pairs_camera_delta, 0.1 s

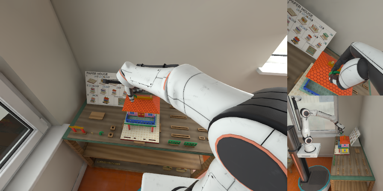R -67 14 750, -3 73 69, 10 -68 73, 0, tips 21 52 176, 23 80 178, 9 64 89, -14 60 80, -31 59 73. Base. Camera 1615, 0 -72 -70

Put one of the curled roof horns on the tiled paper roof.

position x=+58 y=-22 z=+5 rotation rx=+0.2 ry=+1.0 rz=-0.6 thumb thumb_x=+1 thumb_y=+11 thumb_z=-3 index index_x=+2 index_y=-10 index_z=-3 middle middle_x=+0 middle_y=+0 middle_z=+0 ring ring_x=+0 ring_y=+0 ring_z=+0 little little_x=+1 little_y=+0 little_z=+1 | base forward=+0 left=+0 turn_left=+0.0
